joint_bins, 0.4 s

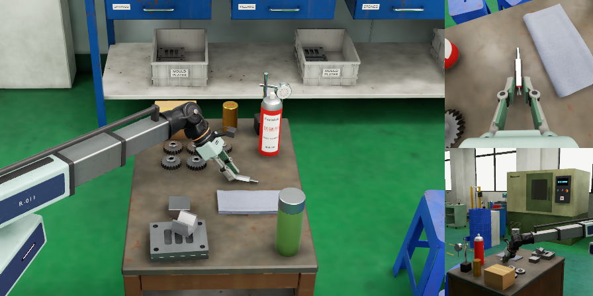R joints -66 83 155 152 -38 -70 -105, 503 695 22, 63 0 -78, -1 -100 0, 17. Torso joints 578. Base. Camera 912 -866 1263, -22 78 -58, 96 28 1

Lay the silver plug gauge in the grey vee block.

128 136 121 121 129 119 126 1 128 128 128 128
